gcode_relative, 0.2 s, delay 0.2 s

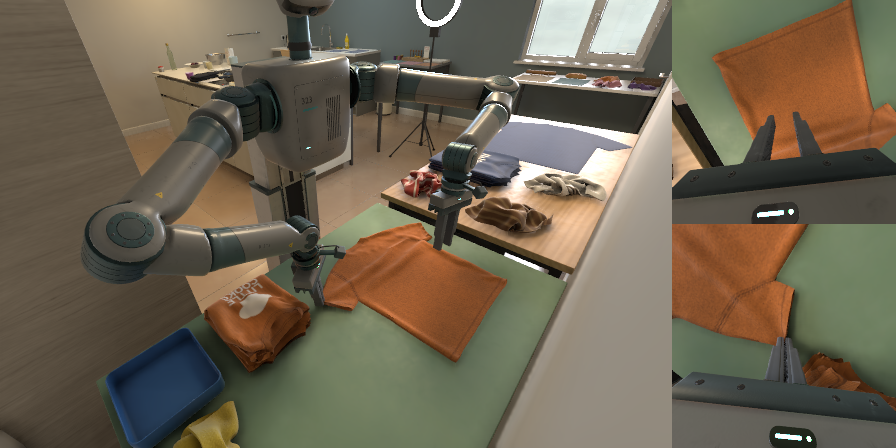R 338 -249 23, 0 14 -99, 51 -85 -12, 3. L 516 95 119, 5 -10 -99, -20 -98 9, 33. Base. Camera 806 -623 699, -59 57 -57, 71 70 -4

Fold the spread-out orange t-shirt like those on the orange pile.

T1 G91 G1 X-0.2 Y-0.3 Z-0.1 A0.0 B0.0 C0.0 S1.0
T2 G91 G1 X23.1 Y-34.6 Z-2.5 A0.4 B0.0 C2.2 S33.4
